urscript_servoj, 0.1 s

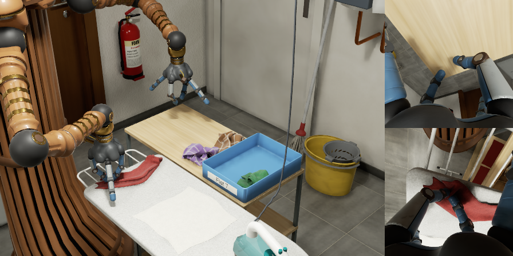R joints 53 70 -131 136 47 -77 60, 351 -141 901, -2 3 -100, 83 56 0, 3, tips 0 -10 179, 146 0 157, 0 12 180, -146 0 157. L joints 92 77 -116 132 63 -81 127, 417 412 979, 0 0 -100, -15 -99 0, 34, tips 0 27 179, 146 0 157, 0 -27 179, -146 0 158. Torso joints 490. Base. Camera 1269 -1575 2124, -32 80 -52, 93 36 -2
servoj([0.9231, 1.2268, -2.2832, 2.3654, 0.8250, -1.3514, 1.0511]) # right
rq_move(251) # right
set_thumb([0.000, -0.010, 0.179]) # right
set_index([0.146, 0.000, 0.157]) # right
set_middle([0.000, 0.012, 0.180]) # right
set_ring([-0.146, 0.000, 0.157]) # right
servoj([1.6000, 1.3429, -2.0204, 2.3053, 1.0914, -1.4084, 2.2148]) # left
rq_move(211) # left
set_thumb([0.000, 0.027, 0.179]) # left
set_index([0.146, 0.000, 0.157]) # left
set_middle([0.000, -0.027, 0.179]) # left
set_ring([-0.146, 0.000, 0.158]) # left
set_torso([0.490])
set_base([0.000, 0.000, 0.0000])

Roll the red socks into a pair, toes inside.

rq_move(255) # right
set_thumb([0.000, -0.005, 0.179]) # right
set_middle([0.000, 0.006, 0.180]) # right
set_ring([-0.146, 0.000, 0.158]) # right
rq_move(210) # left
set_ring([-0.146, 0.000, 0.157]) # left
set_base([0.000, 0.000, -0.0004])
